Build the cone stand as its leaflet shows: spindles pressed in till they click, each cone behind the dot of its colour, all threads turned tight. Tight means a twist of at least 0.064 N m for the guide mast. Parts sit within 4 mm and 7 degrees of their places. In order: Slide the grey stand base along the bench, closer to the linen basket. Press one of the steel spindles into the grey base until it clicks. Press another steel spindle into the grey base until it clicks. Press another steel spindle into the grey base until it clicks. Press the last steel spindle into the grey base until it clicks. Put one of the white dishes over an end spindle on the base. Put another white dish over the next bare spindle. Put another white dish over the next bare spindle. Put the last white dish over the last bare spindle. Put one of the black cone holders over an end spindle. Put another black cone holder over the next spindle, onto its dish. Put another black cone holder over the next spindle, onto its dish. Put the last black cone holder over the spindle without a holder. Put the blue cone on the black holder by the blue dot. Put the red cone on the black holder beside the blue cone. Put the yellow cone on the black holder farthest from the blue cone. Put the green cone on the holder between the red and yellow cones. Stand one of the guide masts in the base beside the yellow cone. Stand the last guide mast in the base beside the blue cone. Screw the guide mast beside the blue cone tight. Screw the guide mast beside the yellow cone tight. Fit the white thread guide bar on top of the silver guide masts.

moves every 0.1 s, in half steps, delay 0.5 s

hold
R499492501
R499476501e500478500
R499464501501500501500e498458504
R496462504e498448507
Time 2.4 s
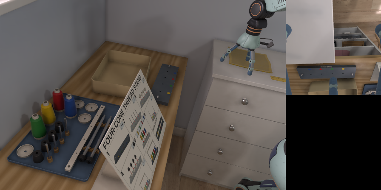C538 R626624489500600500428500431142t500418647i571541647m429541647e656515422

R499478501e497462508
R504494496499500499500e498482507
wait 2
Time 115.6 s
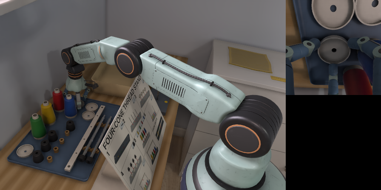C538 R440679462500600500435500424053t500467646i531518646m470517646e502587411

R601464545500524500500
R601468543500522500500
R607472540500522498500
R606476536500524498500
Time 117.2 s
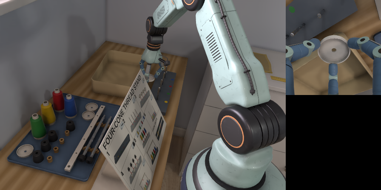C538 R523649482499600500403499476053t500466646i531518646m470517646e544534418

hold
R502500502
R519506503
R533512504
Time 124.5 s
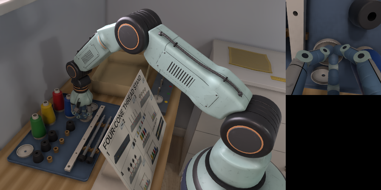C538 R450681439501600500413501549000t500493647i506504647m494503648e502561402

R498488500t500504498i496497498m506497497
R500476500t500504498
R502468500t500503498i496497497
R500462500500502500500t500495500i503502499m497502499
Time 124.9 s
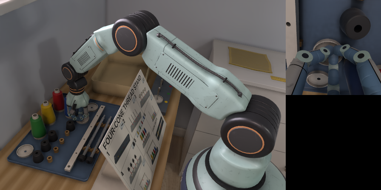C538 R447681436501600500413501549000t500494647i506504647m494503647e501561400

R500460502500504498500t500479500i518510500m482511500
R503462504500508498500t500473500i527515500m472516500
R505470505498512498500t500473499i525514500m474515500
R507484507498514500500t500483499
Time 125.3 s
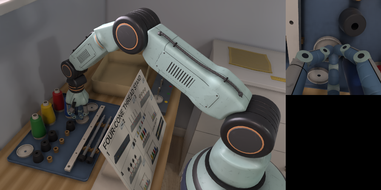C538 R447678436501600500413501549000t500493647i507504647m494504648e502560400

R512498510500516500500
R510512508500514498500t500498500i502502500m497501499
R505520503500512498500
R502520502500508498500
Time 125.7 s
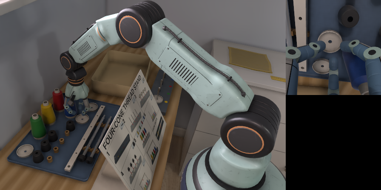C538 R448670437501600500415501553039t500471647i524513647m477514648e503554399

R500514502500504500500
hold
hold
hold
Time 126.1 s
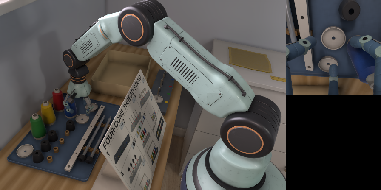C538 R450670438502600499422502562064t500460647i535520647m465520647e505554400

R500514498
R500530498
R498536498
R498534500
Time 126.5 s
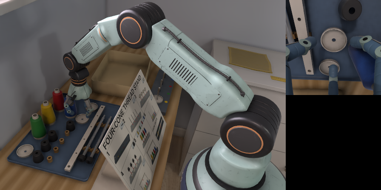C538 R450673439502600499424502564064t500460647i535520647m465520646e504556401

R500530500
R500522500
R500512500
R500504500
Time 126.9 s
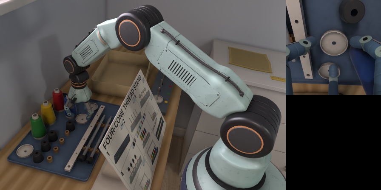C538 R450677438502600499424503564064t500460647i535520647m465520646e503558401

hold
Rt500505500i496498500m504498500
hold
Rt500505500
